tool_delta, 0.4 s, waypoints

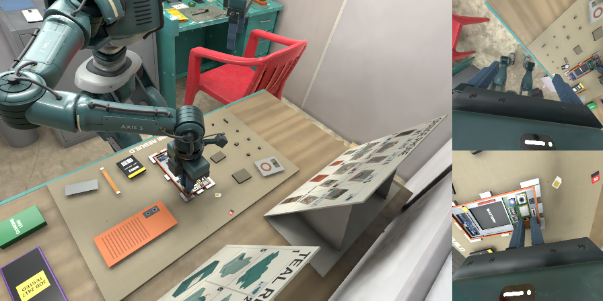R -32 580 422, -1 100 1, 65 1 -76, 13. L 70 341 794, 0 100 0, -25 0 -97, 110. Base. Camera 614, 9 72 69, 99 -12 0

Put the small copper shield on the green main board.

R500500505500500500496 B499500500
